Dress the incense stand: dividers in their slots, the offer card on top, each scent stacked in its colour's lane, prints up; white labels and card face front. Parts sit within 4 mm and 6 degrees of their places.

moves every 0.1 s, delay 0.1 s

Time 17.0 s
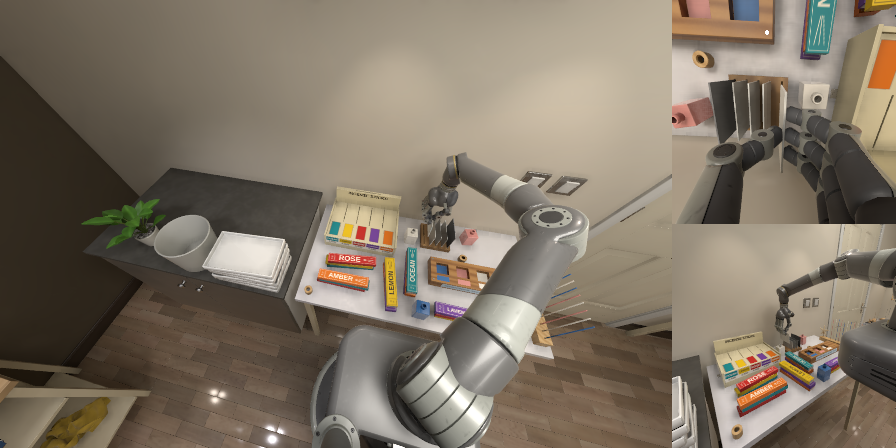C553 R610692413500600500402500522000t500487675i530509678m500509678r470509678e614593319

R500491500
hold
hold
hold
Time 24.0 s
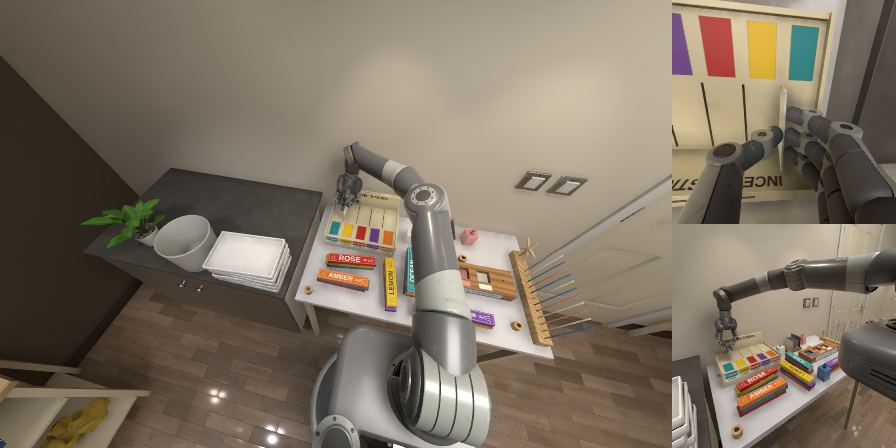C553 R513699437491600501403491522002t500486676i530511678m500511678r470511678e561609349

Rt500496500i500504500m500504500r500504500
Ri500505500m500505500r500504500
Rr500504500
hold
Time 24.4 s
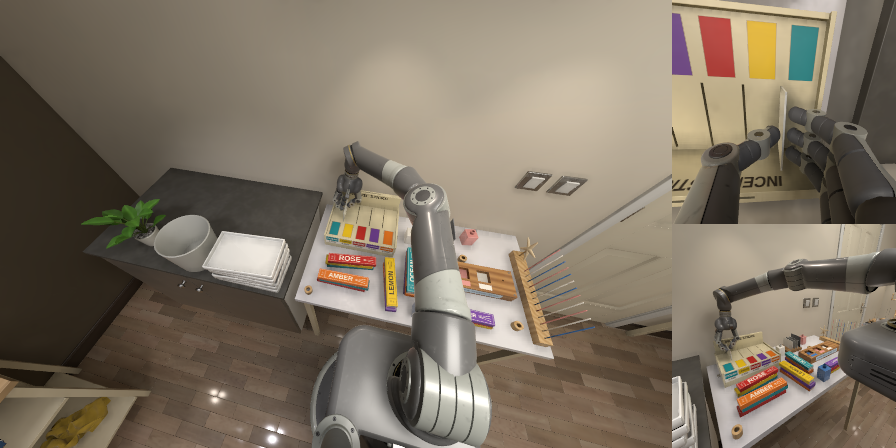C553 R513700437491600501403491522010t500482676i530516678m500515678r470515678e561609349

Rt500499500
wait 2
R501499500
R501497500
R503490499
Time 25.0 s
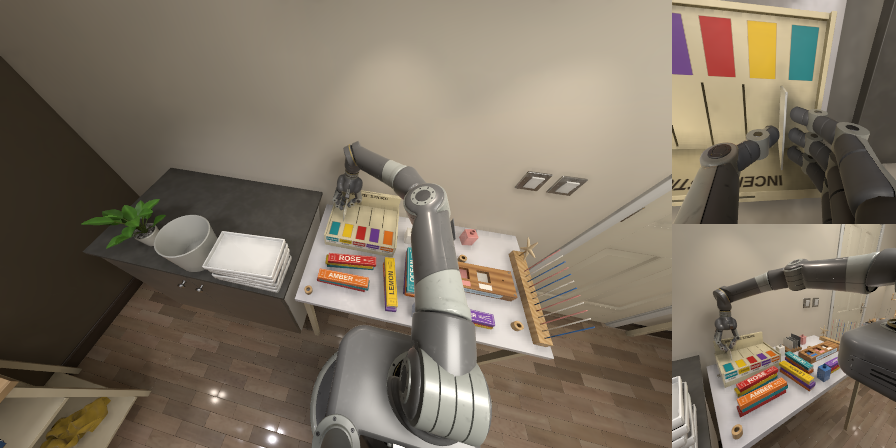C553 R513699437491600501403491522011t500482676i530516678m500516678r470516678e561609349

R508483498e511492497
R522482495
R536486491499500499500
R550493488
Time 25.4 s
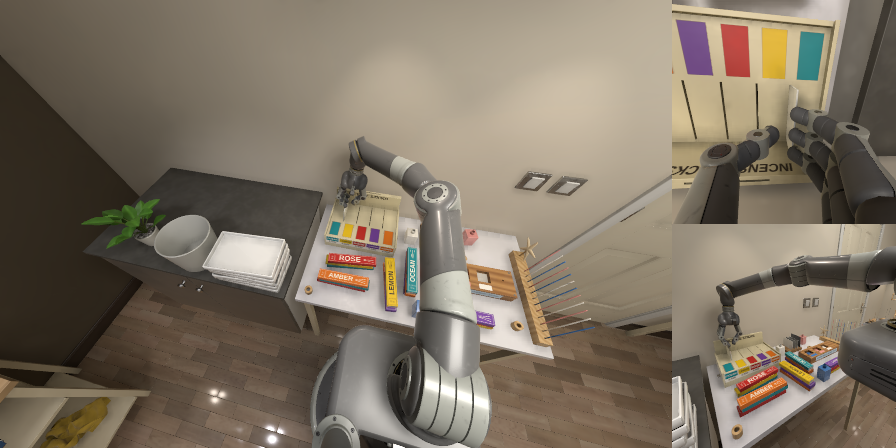C553 R520693435492600501403492522012t500482676i530516678m500516678r470516678e566605348

R556499485500500499500
R560502484499500499500e543492482
R561502485499500498500e539496482
R561503485e536495481
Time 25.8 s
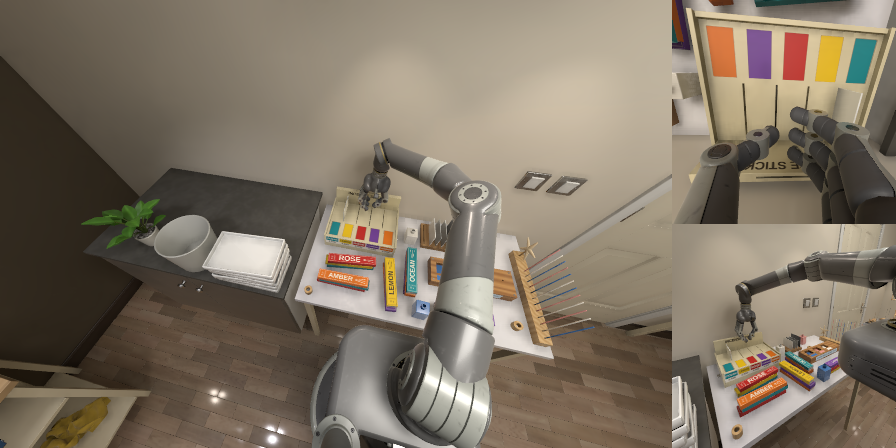C553 R545692429494600501403494522012t500482676i530516678m500516678r470516678e584599341

R561503485499500498500e532494480
R561503484e531497480
R561503485500500498500e529496479
R562503485e526496480
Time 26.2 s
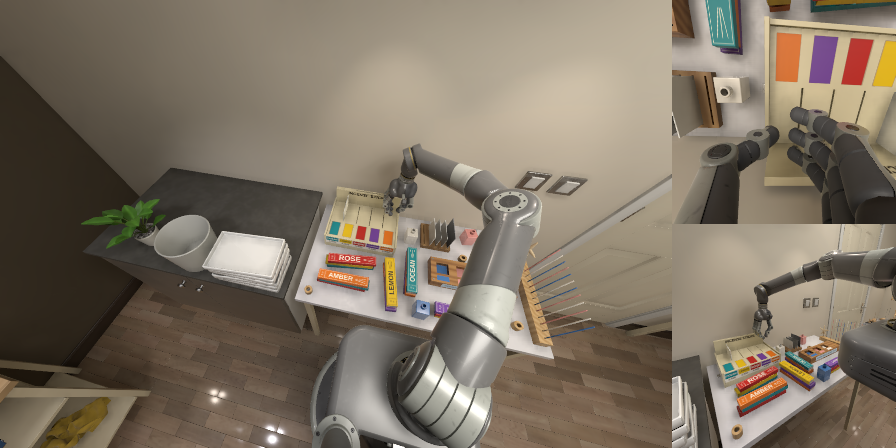C553 R576694422496600501402496522012t500482676i530516678m500516678r470516678e603596330

R562502484499500498500e523498481
R561503484e521501483
R558503485499501498500e519502483
R553505487
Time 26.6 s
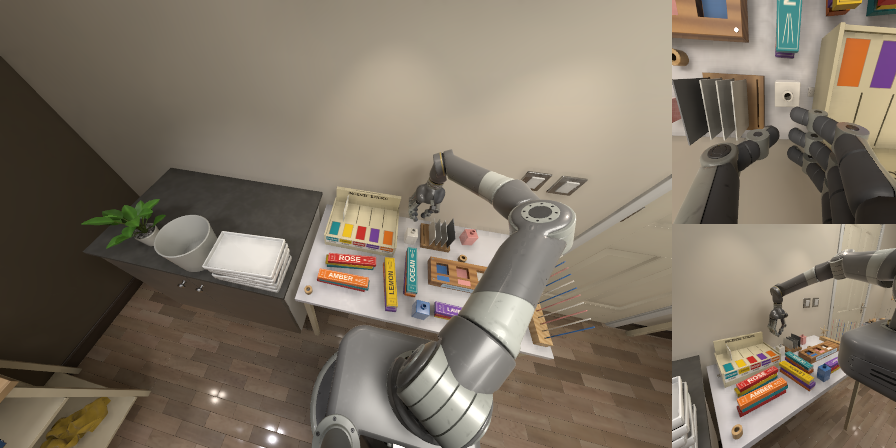C553 R603695415499600500402499522012t500481676i530516678m500516678r470516678e613597321

R543506490500500498500
R528507493
R514507496
R505505499
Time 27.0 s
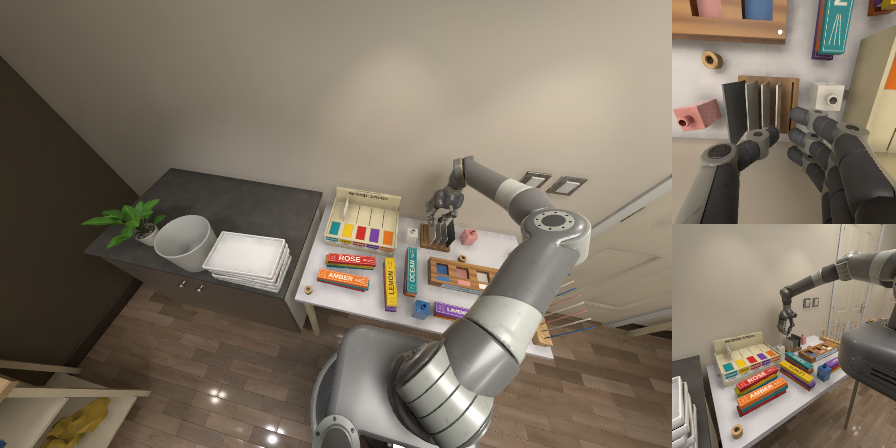C553 R617698412500600500402500522012t500481676i530516678m500516678r470516678e617598318

hold
R500500500
hold
hold
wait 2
